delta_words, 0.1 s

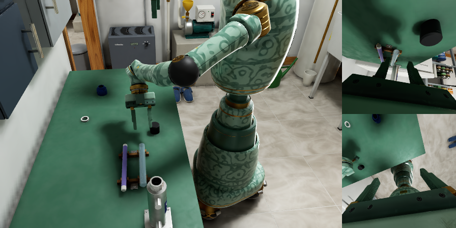R -63 353 1191, 0 100 0, 7 0 100, 110. L -104 651 776, 11 72 -69, 99 -2 14, 46. Base. Camera 732, 0 61 79, 100 0 0

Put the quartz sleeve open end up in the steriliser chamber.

R right 0 L left 6 down 21 near 7 cw 1 tipleft 1 B500500500
